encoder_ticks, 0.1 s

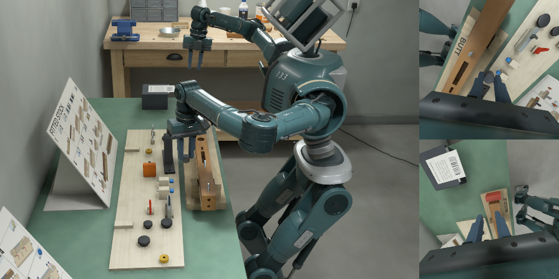R joints 115 81 -92 115 -77 102 -54, 372 -369 1082, 11 7 -99, -99 0 -11, 26. L joints 101 49 -95 111 -83 90 -8, 429 194 995, 1 0 -100, 94 35 1, 23. Torso joints 380. Base. Camera 489 1491 1733, -9 -88 -47, -100 8 3
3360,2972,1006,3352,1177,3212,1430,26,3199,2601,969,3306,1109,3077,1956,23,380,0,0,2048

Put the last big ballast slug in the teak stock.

3360,2972,1006,3352,1177,3212,1430,26,3207,2520,979,3325,1131,3074,1982,0,380,0,0,2048
